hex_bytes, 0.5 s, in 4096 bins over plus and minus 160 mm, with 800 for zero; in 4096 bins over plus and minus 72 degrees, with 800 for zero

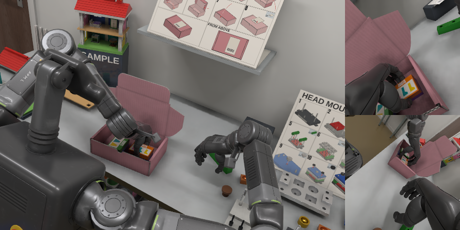R 210 705 740, 9 98 15, -84 0 54, 46, tips 15 17 124, 21 78 126, 4 78 126, -13 78 122, -27 80 109. L -10 750 842, 4 99 10, -39 11 -92, 45, tips 15 -14 125, 21 -74 125, 4 -74 125, -12 -74 122, -28 -70 109. Base. Camera 793, 7 58 81, 99 -13 0

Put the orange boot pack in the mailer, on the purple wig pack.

8008008008008008008558008008008008008008008008008008008008008008008067FE81480080080079E7FF8BC81080478880D80679E80F7FF7BE8048007DE800800800800
